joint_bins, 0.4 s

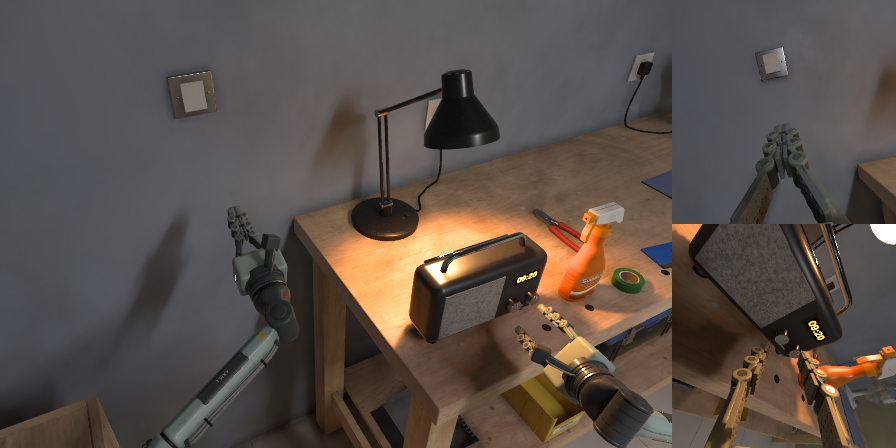R joints 31 97 43 142 -95 104 14, 358 -371 74, 89 -34 -31, -3 -71 71, 44. L joints 118 26 -86 90 21 -64 -102, 741 47 199, 98 -3 19, -4 -100 0, 0. Torso joints 25. Camera -31 239 767, 71 -37 -60, -46 -89 1

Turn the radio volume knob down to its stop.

143 133 140 128 154 141 129 96 128 128 128 128 128 128 128 0 128
